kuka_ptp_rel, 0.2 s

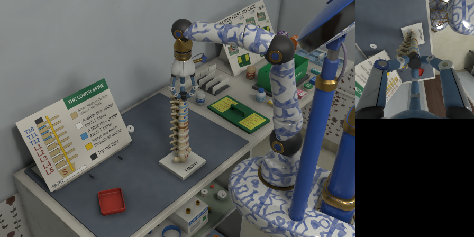R joints 10 6 18 90 -2 85 -117, 450 46 1166, -1 0 -100, -57 82 1, 25, tips 0 -21 146, 17 11 147, -17 11 146. Torso joints 521. Base. Camera -267 1214 2102, 43 -67 -61, -85 -53 -1

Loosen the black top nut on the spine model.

PTP_REL {A1 1.00, A2 -0.05, A3 1.18, A4 0.09, A5 -0.36, A6 -0.07, A7 -22.37}
GRIP(10.3)
